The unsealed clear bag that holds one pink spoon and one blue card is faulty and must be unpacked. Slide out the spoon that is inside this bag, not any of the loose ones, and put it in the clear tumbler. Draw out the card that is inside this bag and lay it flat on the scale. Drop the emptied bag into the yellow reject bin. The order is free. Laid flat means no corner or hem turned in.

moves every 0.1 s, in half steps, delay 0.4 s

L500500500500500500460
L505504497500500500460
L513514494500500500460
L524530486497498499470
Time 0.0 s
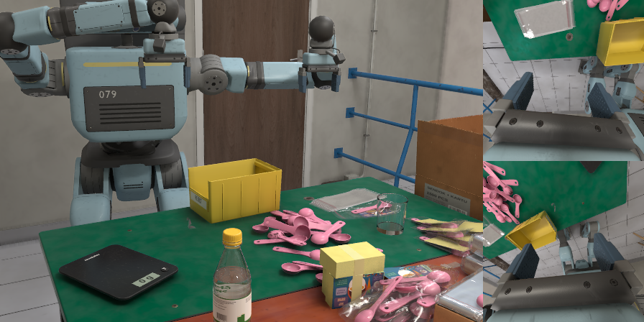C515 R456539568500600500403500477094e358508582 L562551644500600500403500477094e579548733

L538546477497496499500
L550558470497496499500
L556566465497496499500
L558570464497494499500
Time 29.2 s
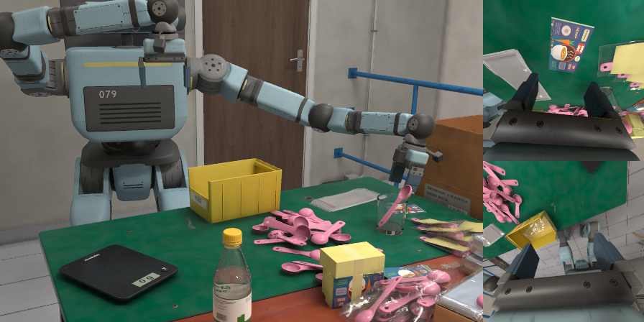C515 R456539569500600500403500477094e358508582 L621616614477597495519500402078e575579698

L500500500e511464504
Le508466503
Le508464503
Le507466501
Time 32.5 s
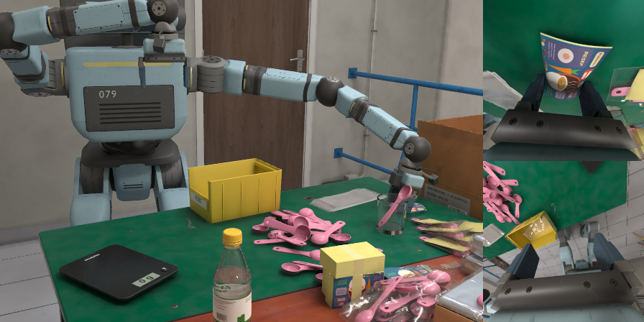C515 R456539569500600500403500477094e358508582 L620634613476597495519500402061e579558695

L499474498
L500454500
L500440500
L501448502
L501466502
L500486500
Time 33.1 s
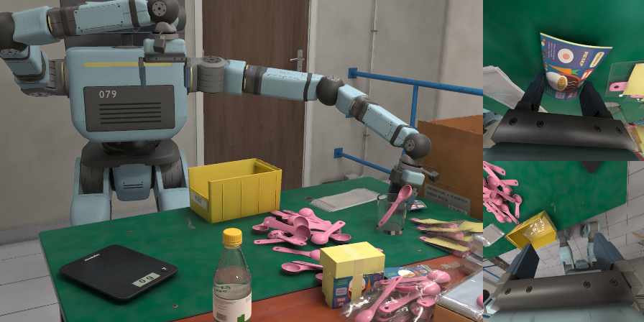C515 R456539568500600500403500477094e358508582 L619628613476597495519500402061e580556697

hold
L500500500
hold
L497498499
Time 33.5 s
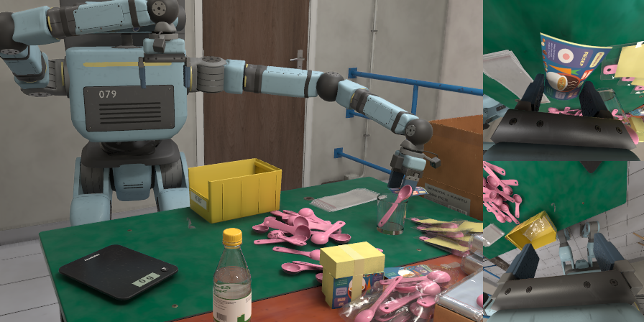C515 R456539569500600500403500477094e358508582 L619620613476597495519500402061e580554699

L490492494
L480484488500498500500
L462470479500496500500
L444456470500496500500
L433448464500496500500e502480504
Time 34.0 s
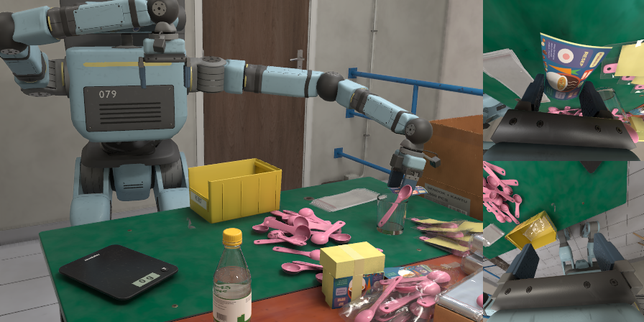C515 R456539569500600500403500477094e358508582 L618619612476597495519500402061e580554699

R497500499 L427444461498494501500
R487500500 L426442459499494503500
R471500501 L426442459501494502500
R447500502 L422444456500494500500
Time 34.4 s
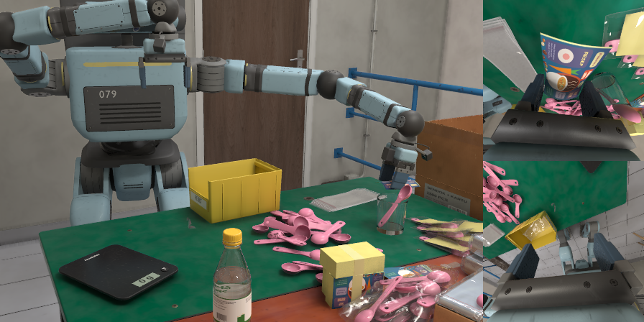C515 R456539569500600500403500477094e358508582 L607611606477597495522500402061e581551700

R427500501 L420450457500494500500
R416500502 L419460455501494502500
R413500501e413498497 L417470455499494503500e495490467
R413500501 L416480453498492501500
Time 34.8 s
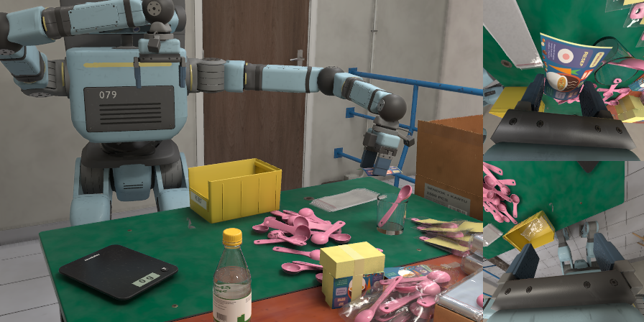C515 R450539569500600500403500477094e351508581 L591598597476597493527500404061e580549698

R411500502 L413486452498492501500
R411500502 L410496451501492502500
R411500502 L410500449501492502500
R411500502e416506515 L410500449498492501500e485496447
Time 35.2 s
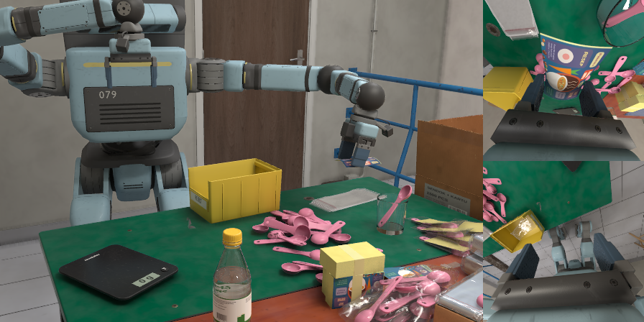C515 R431539569500600500403500477094e332508580 L572591587476597491532499405061e579547691

R414500503e418504519 L409498452498494501500e484494445
R414498503 L409498452498494501500e480498443
R420500502 L410502449500492500500e477498440
R442500500 L410502449501492502500
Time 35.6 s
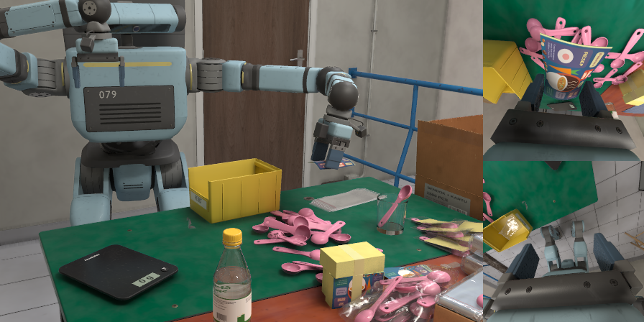C515 R411539570500600500403500477094e313510582 L552590576476597490538500407061e577547680

R464500500 L410500449499492503500
R485500501 L410500451498492501500
L410500451498492501500
R500500500 L408500450498492501500e460494433
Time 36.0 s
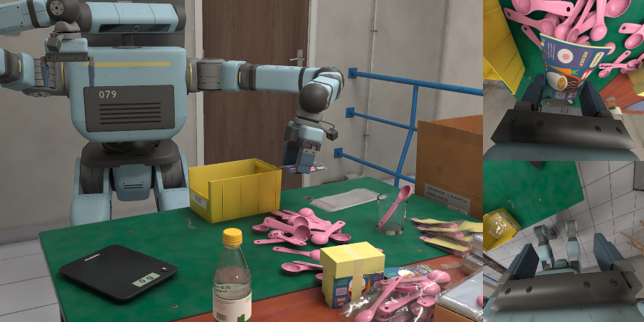C515 R394539570500600500403500477094e298512587 L532590565476597489543500410061e571547666

L410500449500492500500e455490433
L410498449500492500500e452494435
R500498500 L408498450498492501500e447498435
L409500452498492501500e444500438
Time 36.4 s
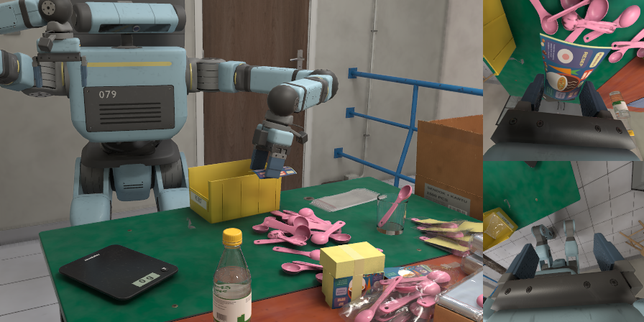C515 R392539570500600500403500477094e296513587 L512590554476596487549500413061e563547651

L410502451498492501500e440500438
L410502451498494501500e436500440
L410504451499494503500e430502441
L413512452501492502500e428502446
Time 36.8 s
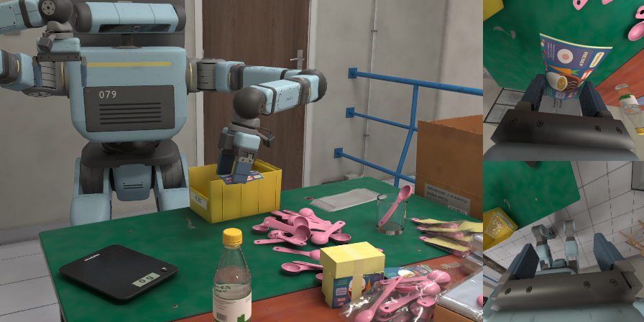C515 R392539570500600500403500477094e296513587 L491590543477596485554500416061e551546637

L416520453500492500500
L417528455498494501500
L418536456498496501500
L420546457498496501500
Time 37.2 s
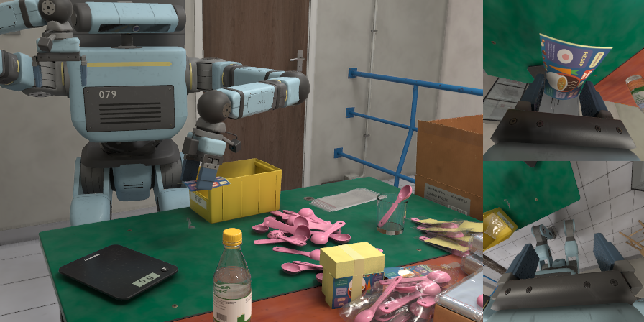C515 R392539570500600500403500477094e296513587 L472591532477596484558501419061e536546624

L422552456498494501500e411526462
L424554455e409524470
L423554458499496498500e399528472
L425554457497494499500e394530477
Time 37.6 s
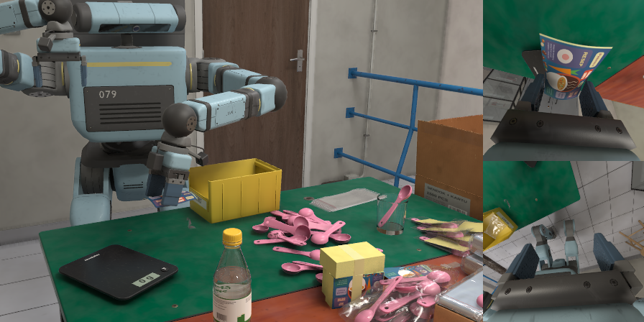C515 R392539570500600500403500477094e296513587 L453599522477596483562501421061e518551614

L428554460e388532482
L448552472498498501500e410528489
L470550484500498500500
L490546489
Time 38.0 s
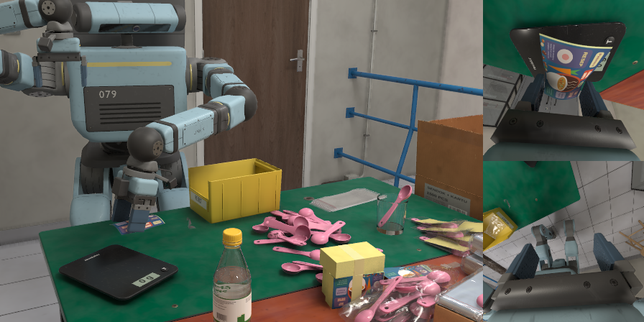C515 R392539570500600500403500477094e296513587 L436611512478596481565500424061e495557608

L498544496
L500536500
L500526500
L500514500
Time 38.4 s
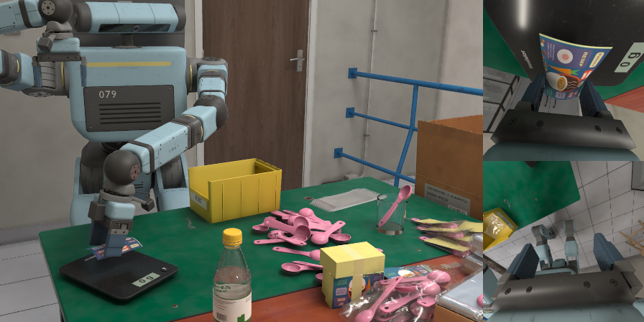C515 R392539570500600500403500477094e296513587 L428622508478596481566500425061e479563607

L502506499
hold
hold
hold
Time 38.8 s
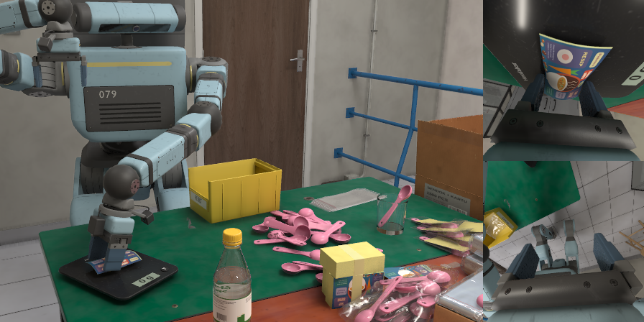C515 R392539570500600500403500477094e296513587 L428628508478596481566500425061e477566607

L500500500500500500526
hold
hold
hold
L500494500
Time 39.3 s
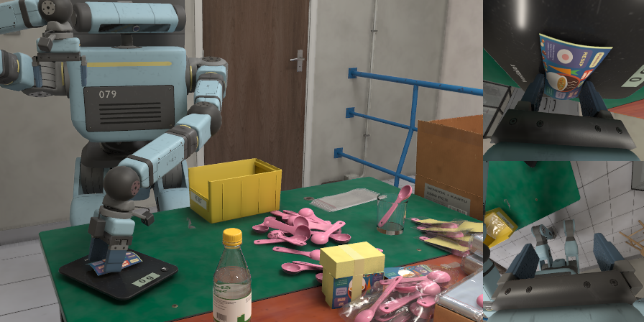C515 R392539570500600500403500477094e296513587 L428628508478596481566500425065e476566607

L500484500
L500466500
L501448502
L505432506
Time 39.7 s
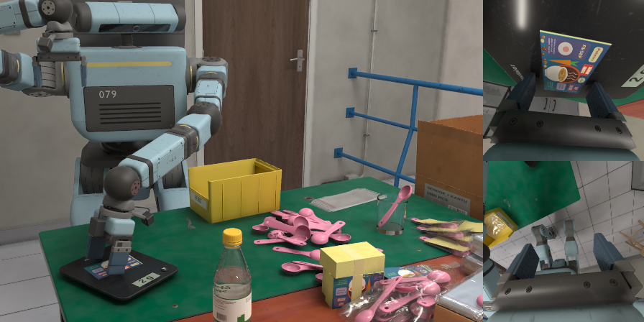C515 R392539570500600500403500477094e296513587 L428628508478596481566500425087e477566607

L511422508e543454496
L514420511e543450496
L513424512
L510440511
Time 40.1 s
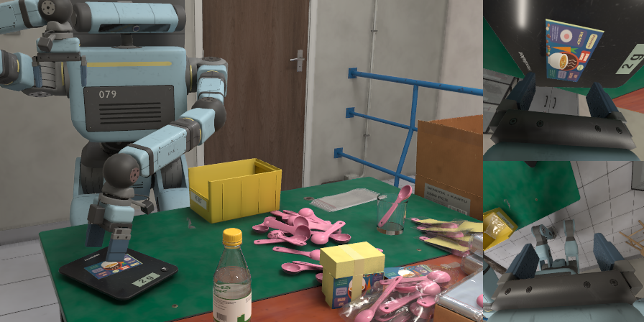C515 R392539570500600500403500477094e296513587 L429617508478596481566500425087e482561607

L508460507
L504480504
L503492501
hold
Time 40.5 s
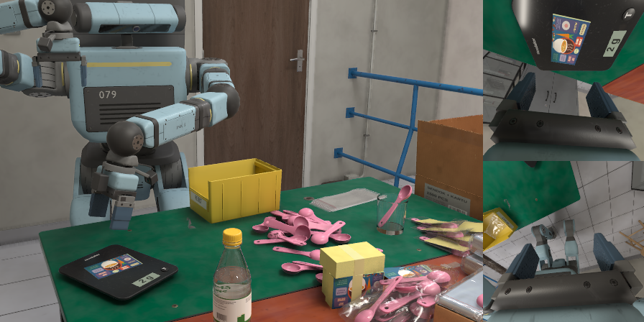C515 R392539570500600500403500477094e296513587 L431601511478596481566500425087e491552607

hold
hold
hold
hold
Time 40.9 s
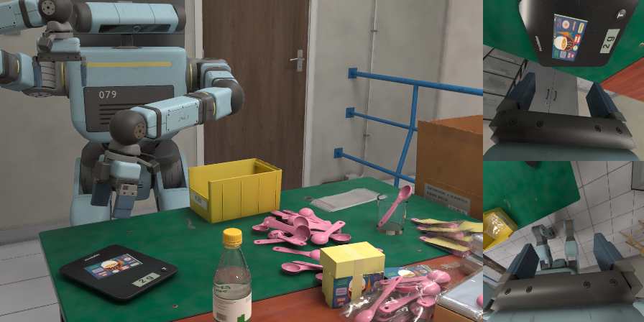C515 R392539570500600500403500477094e296513587 L432598511478596481566500425087e492550607

hold
hold
hold
hold
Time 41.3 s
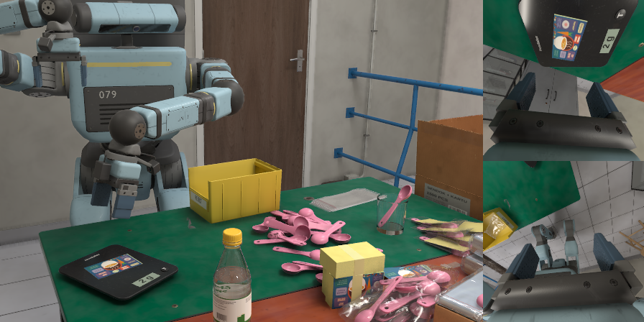C515 R392539570500600500403500477094e296513587 L432598511478596481566500425087e492550607

hold
hold
hold
hold
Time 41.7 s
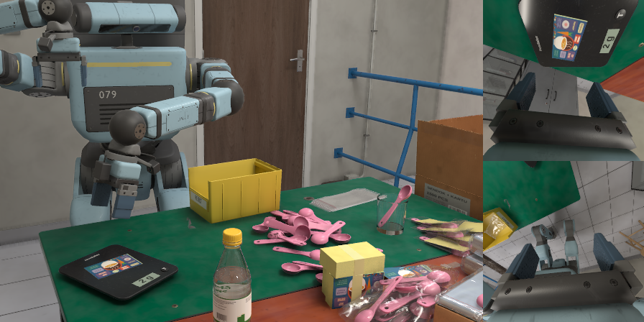C515 R392539570500600500403500477094e296513587 L432598511478596481566500425087e492550607

done
